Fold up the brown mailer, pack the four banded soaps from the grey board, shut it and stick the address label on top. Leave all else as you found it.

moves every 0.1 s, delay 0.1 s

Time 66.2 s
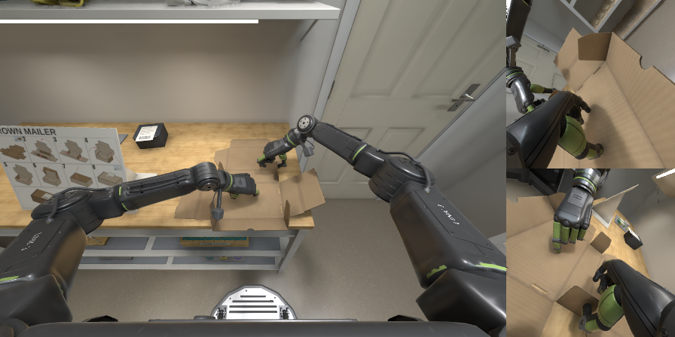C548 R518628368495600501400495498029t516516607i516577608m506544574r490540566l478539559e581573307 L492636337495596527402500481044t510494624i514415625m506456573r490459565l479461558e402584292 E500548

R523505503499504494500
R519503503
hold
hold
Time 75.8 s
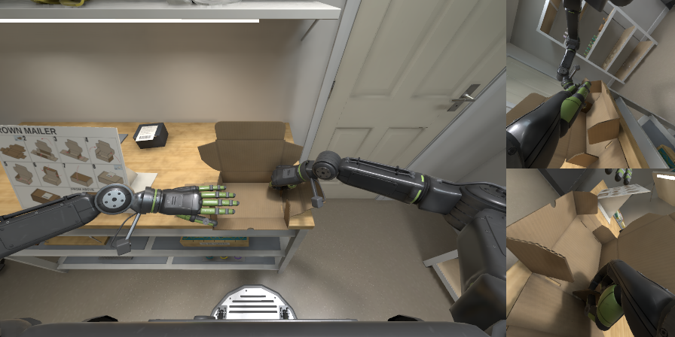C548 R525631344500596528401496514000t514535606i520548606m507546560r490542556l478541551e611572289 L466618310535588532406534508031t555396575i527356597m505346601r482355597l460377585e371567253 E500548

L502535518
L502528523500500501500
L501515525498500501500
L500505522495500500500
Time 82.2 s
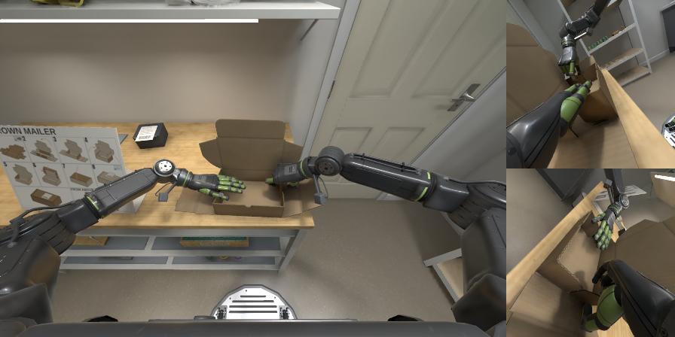C548 R525626343500596527401496514028t514517609i516575607m507544568r490540561l479539555e612571288 L469639334538592487408537490031t558397574i527356597m505347602r482355597l460378586e391587280 E500548

R501472500498500501500t501500498m500500505r500500502l500500502 Ll500499496
R512473497495500505500t502500499r500500502 Ll500498495
R523476492491499508500r500500502 Lt496501505l500498495
R529476490489499511500r500500502l501500502
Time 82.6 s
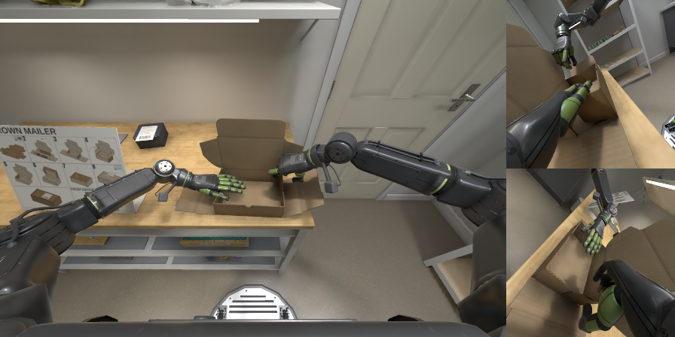C548 R529614341496598522401493514029t516517607i516577607m507544574r490540564l478539557e615566287 L469639333538591486408537490030t558397574i527356597m505347602r482355597l460377583e391587280 E500548

R529476489489499511500r500500502
R529476490489499511500 Lt495501505l500500501
R526477491489499511500l500500501 Lt494501505l500501502
R516485494493499507500 Lt493501506
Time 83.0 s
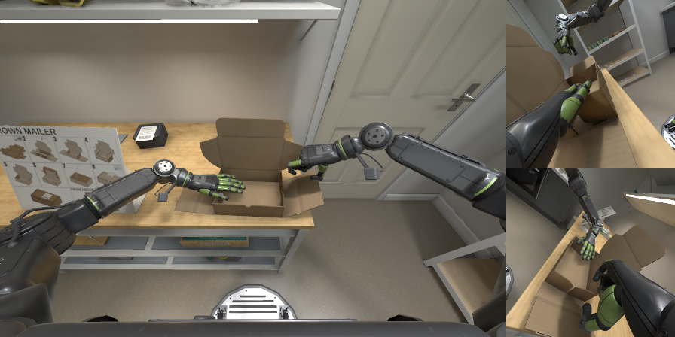C548 R541604336480598506403479515029t516517607i516577607m507544574r490540566l479539559e622564277 L469639334538591486408537489030t558397574i527356597m505347602r482355597l460375581e391587280 E500548

Lt494501505l500501502
Lt494501505l500501502
Ll500501502
hold
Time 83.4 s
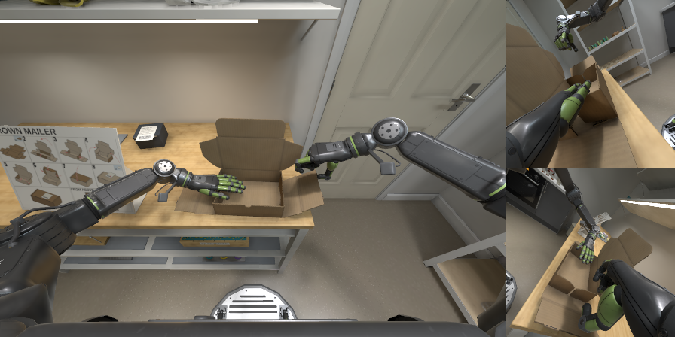C548 R543601335476597502404476515029t516517607i516577607m507544574r490540566l479539560e624563274 L469639334538591486408537490030t556396574i527356597m505347602r482355597l460376583e391587280 E500548

Ll500501502
Ll500501501
R499501502 Ll500501502
Ll500501501
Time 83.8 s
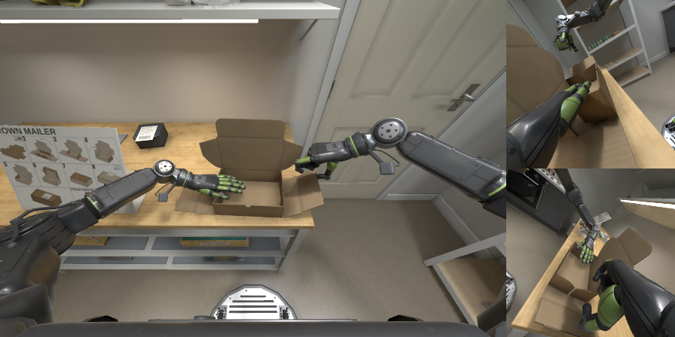C548 R543601335476597502404476515029t516517607i516577607m507544574r490540566l479539560e624563274 L469639334538592487408537490030t555396574i527356597m505347602r482355597l460377584e391587280 E500548

hold
Ll500501501
hold
Rt500499501i500501502m500500501
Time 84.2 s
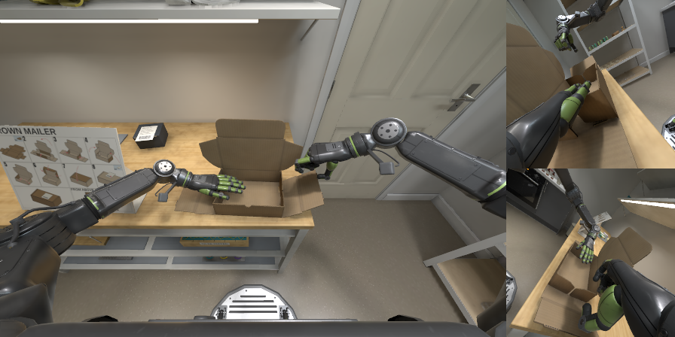C548 R543601335476597502404476515029t516517607i516577607m507544574r490540566l479539560e624564274 L469639334538591487408537490030t555396574i527356597m505347602r482355597l460377585e391587280 E500548

Rt501496508i500507510m499501512
Rt502487515i502518517m498514535
Rt499478515i505523514m499537546
Rt498477508i507518506m501557536
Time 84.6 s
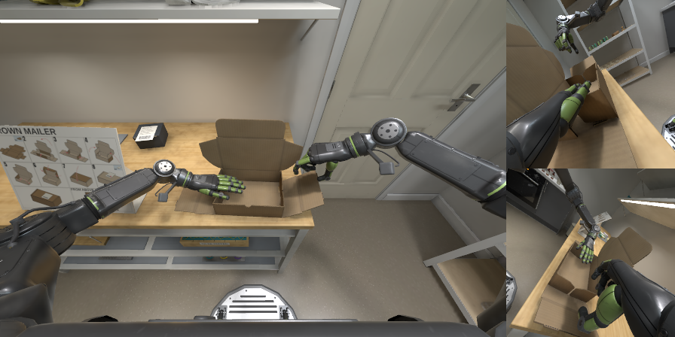C548 R543601335476597502404476515048t518508619i517592623m505549600r490540566l479539560e624564274 L469639334538591487408537490030t555396574i527356597m505347602r482355597l460377585e391587280 E500548

Rt499486502i506506501m502548516
Rt499494499i503503499m501527502
Rt499498499m500510499
hold
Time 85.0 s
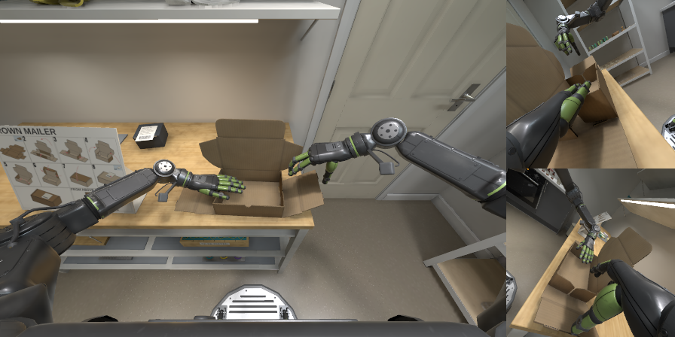C548 R543601335476597502404476515096t516489623i523605625m506604626r490540566l479539560e624564274 L469639334538591487408537490030t555396574i527356597m505347602r482355597l460377585e391587280 E500548

R507502499501501503500t500511501i500486501m500489500
R522506495502503508500t500517501i500484501e514498473
R533510491503505512500t500516501i500487501m500489500
R536512490504506513500t500512500i500489500m500489500
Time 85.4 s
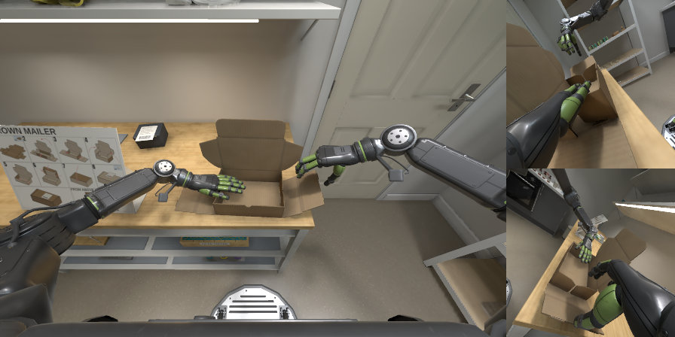C548 R550603333469595505407468518077t515502624i523591625m506595626r490540566l479539560e627563269 L469639333538591487408537490030t555396574i527356597m505347602r482355597l460377585e391587280 E500548

R534513492503505511500t500507500i500490500m500489500
R532514496502503509500t500507500i500497500m500489500
R530515498502501507500t500504500i500497500m500495500 Ll500500499
R528517500502500505500m500499500
